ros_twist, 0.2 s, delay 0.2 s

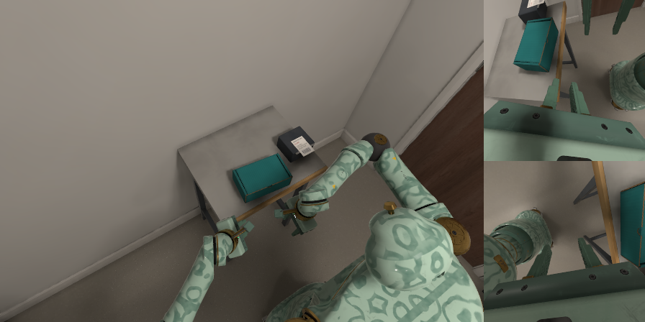R 374 18 129, 7 13 -99, 99 -12 5, 52. L 442 167 163, 27 -64 -72, -90 10 -42, 22. Base. Camera 192 360 1076, 44 -30 -85, -53 -85 3

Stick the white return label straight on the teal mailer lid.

right_twist: {linear: {x: 0.039, y: -0.075, z: 0.004}, angular: {x: 0.36, y: 0.17, z: -0.71}}
right_gripper: {position: 0.026}
left_twist: {linear: {x: 0.136, y: -0.063, z: 0.014}, angular: {x: 0.22, y: 0.30, z: 0.16}}
left_gripper: {position: 0.022}
cmd_vel: {linear: {x: 0.000, y: 0.000}, angular: {z: 0.00}}
